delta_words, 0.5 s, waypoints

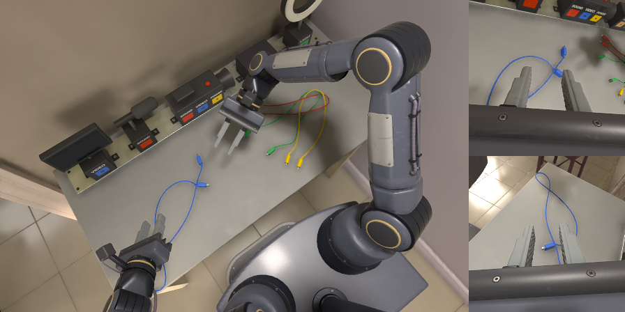R -55 741 307, -50 49 -71, -87 -28 41, 30. L -225 746 109, -3 59 81, 87 -38 31, 37. Base. Camera 954, -4 94 35, 100 4 0

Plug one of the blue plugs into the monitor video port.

R left 36 down 57 away 16 tipaway 14 ccw 15 tipright 6 L right 3 down 36 away 43 tipnear 8 ccw 2 tipright 6 B500500500
